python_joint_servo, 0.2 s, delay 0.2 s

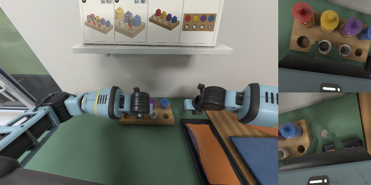R joints 123 47 -110 112 62 -62 68, 562 -212 80, 46 5 -88, 11 -99 0, 46. L joints 99 21 -83 111 -133 97 -89, 506 49 73, 46 5 -88, 11 -99 0, 41. Torso joints 414. Base. Head 8 42. Camera 193 12 507, 74 10 -67, 14 -99 0
right.servo_j([2.142, 0.820, -1.914, 1.949, 1.088, -1.075, 1.179])
right.gripper.move(0.046)
left.servo_j([1.721, 0.366, -1.456, 1.930, -2.322, 1.697, -1.553])
left.gripper.move(0.041)
torso.move(0.414)
base.move(0.000, 0.000, 0.000)
head.move(0.140, 0.733)

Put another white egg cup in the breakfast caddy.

left.servo_j([1.706, 0.367, -1.471, 1.922, -2.342, 1.680, -1.550])
left.gripper.move(0.036)
head.move(0.141, 0.734)
